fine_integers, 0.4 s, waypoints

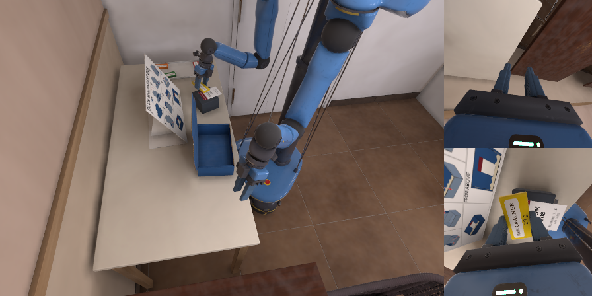R 377 -262 149, 19 -6 -98, -93 -33 -16, 47. L 539 431 273, 41 19 -89, -2 98 20, 32. Base. Camera 776 711 1002, -29 -52 -80, -89 46 3
37716,-26165,14860,-25036,17782,-2964,4720,53936,43059,27258,401,26995,2840,3191,0,0,0

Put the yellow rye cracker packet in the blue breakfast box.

40586,-11769,14111,-21979,20171,-2521,4517,53971,43051,27242,404,26996,2835,3191,3,-10,-2
